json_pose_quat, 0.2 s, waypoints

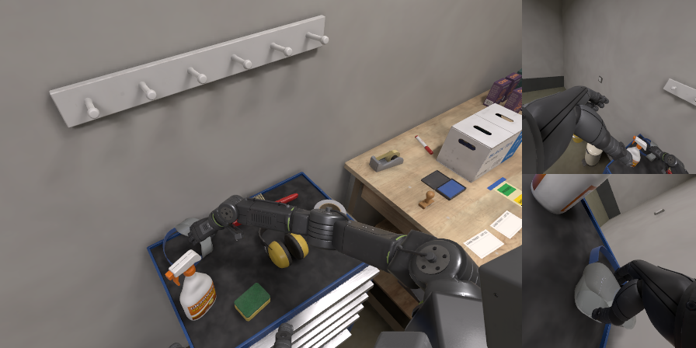R 666 -433 56, 26 -31 -91, 76 65 0, 38, tips 14 11 104, 17 62 105, 3 61 105, -10 59 102, -23 59 92. L 367 43 664, 35 -73 -59, -91 -42 -2, 81, tips 13 10 103, 18 -89 104, 3 -90 105, -11 -90 102, -24 -88 86. Camera 310 134 977, 18 -69 -70, -97 -22 -3
{"right": {"position": [0.666, -0.433, 0.056], "rotation": [0.188, 0.407, 0.890, -0.086], "gripper": 0.038, "thumb": [0.014, 0.011, 0.104], "index": [0.017, 0.062, 0.105], "middle": [0.003, 0.061, 0.105], "ring": [-0.010, 0.059, 0.102], "little": [-0.023, 0.059, 0.092]}, "left": {"position": [0.367, 0.043, 0.664], "rotation": [0.236, 0.750, -0.483, 0.386], "gripper": 0.081, "thumb": [0.013, 0.010, 0.103], "index": [0.018, -0.089, 0.104], "middle": [0.003, -0.090, 0.105], "ring": [-0.011, -0.090, 0.102], "little": [-0.024, -0.088, 0.086]}}

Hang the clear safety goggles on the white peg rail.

{"right": {"position": [0.663, -0.432, 0.088], "rotation": [0.200, 0.418, 0.882, -0.083], "gripper": 0.024, "thumb": [0.015, 0.049, 0.092], "index": [0.017, 0.042, 0.099], "middle": [0.003, 0.049, 0.101], "ring": [-0.010, 0.054, 0.101], "little": [-0.022, 0.057, 0.092]}, "left": {"position": [0.366, 0.043, 0.664], "rotation": [0.237, 0.749, -0.483, 0.387]}}
